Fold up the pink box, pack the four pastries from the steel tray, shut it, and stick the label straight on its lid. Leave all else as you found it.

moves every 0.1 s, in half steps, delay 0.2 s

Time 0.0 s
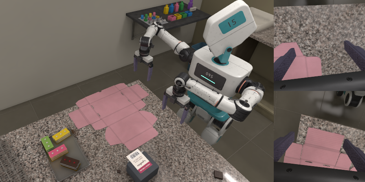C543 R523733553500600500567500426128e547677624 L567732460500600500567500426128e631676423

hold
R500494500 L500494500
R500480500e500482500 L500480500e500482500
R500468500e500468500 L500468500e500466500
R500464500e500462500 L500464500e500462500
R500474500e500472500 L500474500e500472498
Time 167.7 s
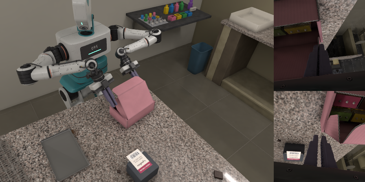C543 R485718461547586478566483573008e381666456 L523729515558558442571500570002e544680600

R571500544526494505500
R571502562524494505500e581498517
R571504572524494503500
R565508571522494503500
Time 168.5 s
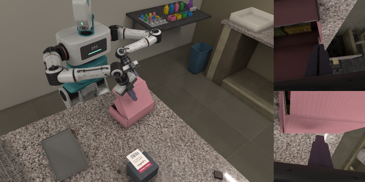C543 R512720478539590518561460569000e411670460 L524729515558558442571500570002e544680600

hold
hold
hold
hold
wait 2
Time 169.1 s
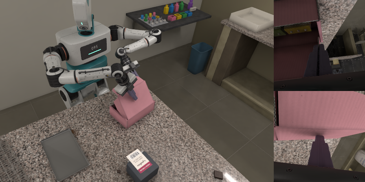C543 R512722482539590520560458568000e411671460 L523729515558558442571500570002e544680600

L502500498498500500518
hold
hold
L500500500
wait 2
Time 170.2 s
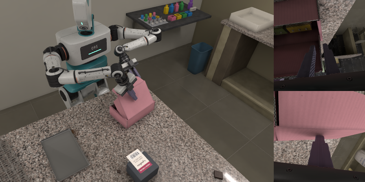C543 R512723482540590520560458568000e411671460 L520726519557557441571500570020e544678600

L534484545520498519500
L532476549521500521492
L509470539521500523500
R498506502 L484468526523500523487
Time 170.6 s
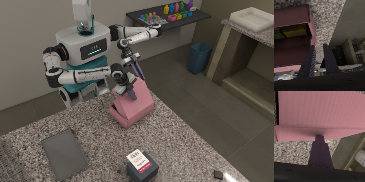C543 R512723482540590520560458568000e411671460 L524722527551570450571499571020e545674610

R495510505 L470468516525500523500
R493512507 L456474498523500523480e490464456
R493514507 L443482476519500521500e485464429
R493514507 L435492455516500516500e481472411
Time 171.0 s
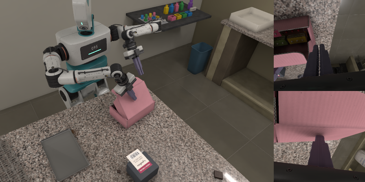C543 R511724483540590520560458568000e410672460 L520715532536586463571500570000e544669615

R493514507 L435500441514500514500e474480402
R495512505 L436504435513500512500e468484403
L434504433511500511500
R498506502 L443516444507500509500
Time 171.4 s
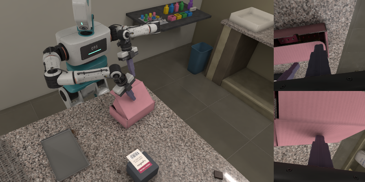C543 R510726484540590520560458568000e409672459 L506713522526593475571499570000e539662597

L461536461505500507500
L479536477
R500504500 L491518489
hold
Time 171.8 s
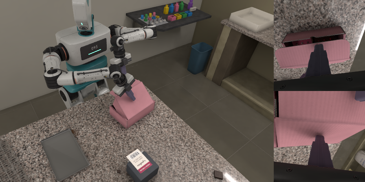C543 R509726485540590520560458568000e409673459 L495718511520596481571499570000e532662580

hold
hold
hold
hold
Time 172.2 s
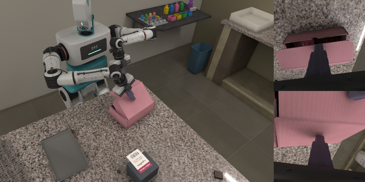C543 R509726485539590520560458568000e409673459 L494719511520596480571499570000e532663578

L502498500
hold
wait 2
R498504500 L502514498
R498506502 L503528496
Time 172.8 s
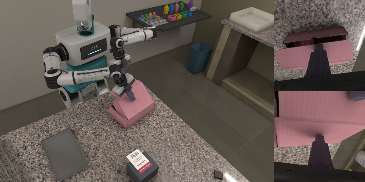C543 R509726485539590520560458568000e409673459 L494719511520596480571500570000e532663578

R496508501 L505534495
R496508501 L507534495
R496508501 L509532491
R496508501e498494500 L512530487
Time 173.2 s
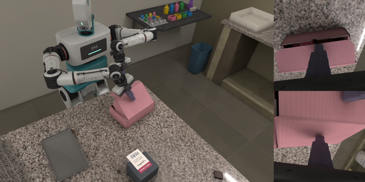C543 R509727485540590520560458568000e408673459 L495726510520596480571500570000e533667578

R496510501 L512528487
R496508501 L514522486500500500500
R498508502 L516518484
R498510502 L516518484
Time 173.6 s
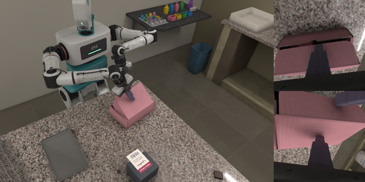C543 R509728485540589520560458568000e408672458 L497731508519596481571500570000e534670577

R497510506 L509520491
R495512507 L502520498
R495512507 L500520500
R495514507 L500520500
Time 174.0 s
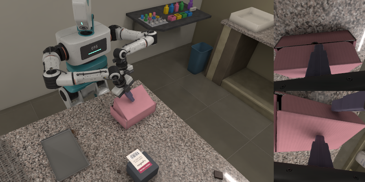C543 R508729486540590520560458568000e408673458 L499735506519596481571500570000e534672577

R495516507 L502520500
R493520509 L502520498
R493526509 L504514497
R491530511 L502504498
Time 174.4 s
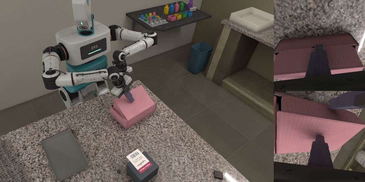C543 R508730486541589519560458568000e407674458 L498739507519596481571500570000e534674577

R491532511 L492492513e501488506
R491534511 L478482529e503482510
R495530509 L477468539e502476514
L483460536
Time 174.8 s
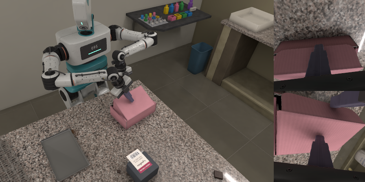C543 R506733487540589520560458568000e406674457 L496739509519596481571500570000e534674577

R502502502 L493474521
hold
L500500500
hold
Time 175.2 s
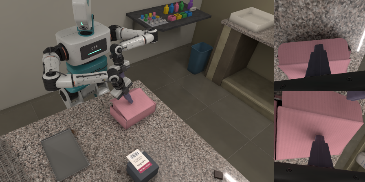C543 R506735487539590520561458568000e406676457 L493733515520596480571500570000e535669580

R502500502 L498498502500502500500
R502492498502506498500 L493482505500506500500
R501484496504510497500 L489466507500510500500
R503478492506506497500 L494456497500508500500
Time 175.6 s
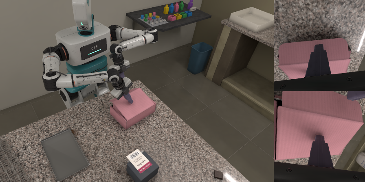C543 R506734487540590520562458566000e406675457 L493731516519596480573500569000e535669580

R505478493506502497500 L504454484
R509482491504500497500 L509460479
R513486490504500497500 L509468481
R517494490504500497500 L506476483
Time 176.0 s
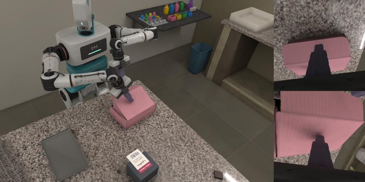C543 R507730486543588523562453563000e405675457 L493722513518596480575500566000e534665580

R524502489504500497500 L504482484
R530508488505498495500 L502492488
R532512488505498495500e520512505 L501500490
R530514490504500497500e519506507 L499506492
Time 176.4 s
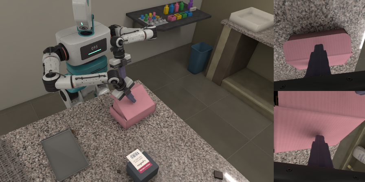C543 R511730483544586526561450562000e406677457 L494717510518596480575500566000e532663579

R527514491504500497500e519510507 L497508494
R521510493504500497500e512516504 L495512495
R513508496504500497500 L495512495
L496510497
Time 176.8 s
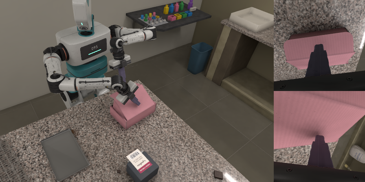C543 R518733481547583530559446560000e411680459 L493719509519596480575500566000e531664577

hold
hold
hold
R500502500 L490528513500502500500
R500504500500502500500 L483554522500504500500
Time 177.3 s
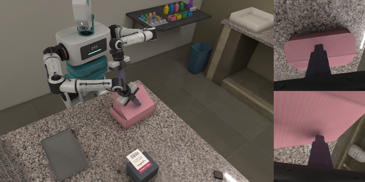C543 R519733481548583531558444559000e412681459 L493720508519596479575500566000e531664577

R498506500 L492548513
R498504500500502500500 L502528498
L507518491
L509514489
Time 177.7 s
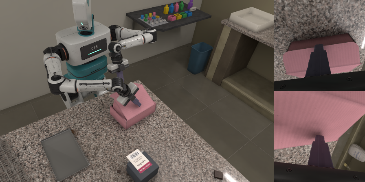C543 R519734481548583530559445559000e411681458 L491728511518596479576500565000e533668577

L512512485
L514508484e500500500
L516506482
L519504480
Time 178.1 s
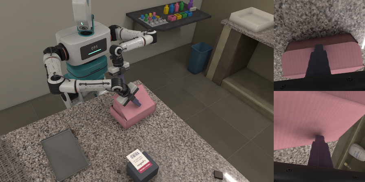C543 R519734481548582530559444558000e411681458 L492732509518596479576500565000e533670576

L519504478
L521502477
R498504502 L519500478
L516502482
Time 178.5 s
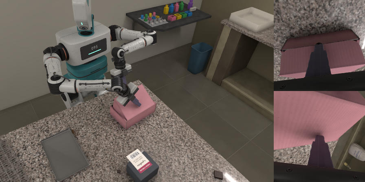C543 R519734481548582530559444558000e411681458 L496733505518596480576500565000e533671576

L512500485
hold
hold
hold
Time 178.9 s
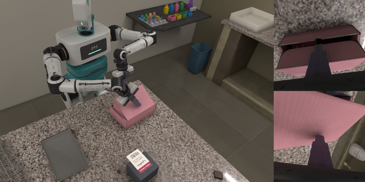C543 R519734481549582529559444558000e411681458 L499733502518596480576500565000e532671575

R500506500 L502506498
R500508500 L502510498
R498512502500502500500 L502514498
R498514502 L500516500
R498516502 L500516500
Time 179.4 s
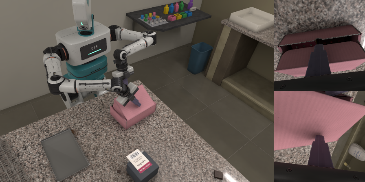C543 R518734481548582530559444558000e411682458 L498734502518596480576500565000e533672575

R498514502 L500516502
R498516502 L500516502
R498516502 L497512506
R500516500 L485498520
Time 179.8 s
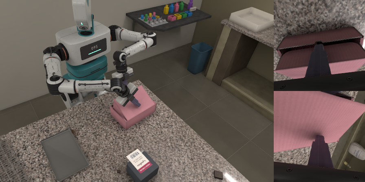C543 R518735481549582529559444558000e410682458 L498738503518596479576500565000e533674575

R500516500 L477484535
R500514500 L478468542e506472519
R500516500 L487462537
R500514500 L493474521
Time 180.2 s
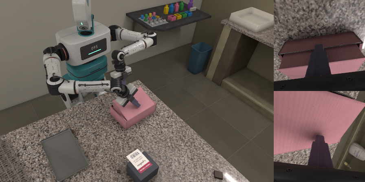C543 R518736482549582529559444558000e410683458 L495737507518596479576500565000e534673576

R500512498 L499492508
hold
hold
hold
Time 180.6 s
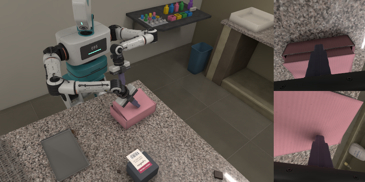C543 R518738482549582529559444558000e410683458 L493732512518596479576500565000e534669579

R493490509491500505500 L515488508
R481474522485500508500 L532474516
R467470540 L538466519500500502500
R458480547496500501500e469476492 L538468515499500504500
